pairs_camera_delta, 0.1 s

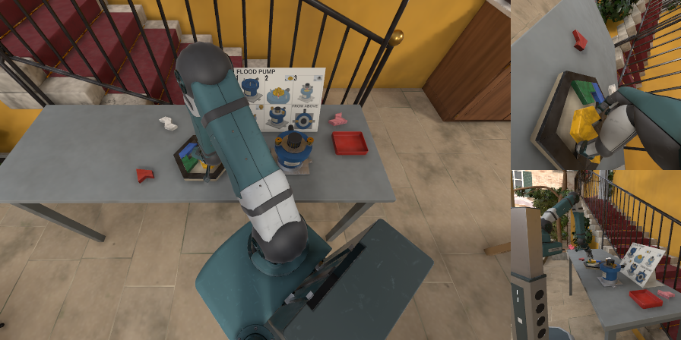R -204 -44 948, 19 20 96, -87 -42 26, 40, tips 16 10 124, 16 84 125, 6 45 63. Base. Head -41 57. Camera 853, 0 -54 -84

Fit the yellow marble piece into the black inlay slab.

position x=-1 y=+11 z=+7 rotation rx=-0.2 ry=-0.1 rz=-0.5 grip=-15 thumb thumb_x=+0 thumb_y=+14 thumb_z=-1 index index_x=+0 index_y=-14 index_z=-1 middle middle_x=+0 middle_y=+0 middle_z=+0 | base forward=+0 left=+0 turn_left=+0.0 | head pan=+0.2 tilt=+0.0
